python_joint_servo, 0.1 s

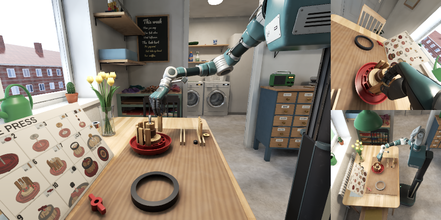R joints 41 46 -57 88 87 -53 -48, 527 -119 925, 2 5 -100, 32 95 5, 4, tips 16 37 124, 23 56 125, 7 55 125, -10 43 56, -22 41 51. Torso joints 846. Base. Camera 254 612 1136, 31 -92 -24, -95 -31 -1
arm.servo_j([0.714, 0.794, -0.999, 1.537, 1.513, -0.924, -0.840])
arm.gripper.move(0.004)
arm.move_thumb(0.016, 0.037, 0.124)
arm.move_index(0.023, 0.056, 0.125)
arm.move_middle(0.007, 0.055, 0.125)
arm.move_ring(-0.010, 0.043, 0.056)
arm.move_little(-0.022, 0.041, 0.051)
torso.move(0.846)
base.move(0.000, 0.000, 0.000)

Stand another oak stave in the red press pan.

arm.servo_j([0.714, 0.784, -1.000, 1.521, 1.515, -0.923, -0.861])
arm.gripper.move(0.000)
arm.move_thumb(0.018, 0.063, 0.112)
arm.move_index(0.021, 0.043, 0.120)
arm.move_middle(0.005, 0.042, 0.118)
arm.move_ring(-0.010, 0.042, 0.056)
arm.move_little(-0.021, 0.041, 0.052)
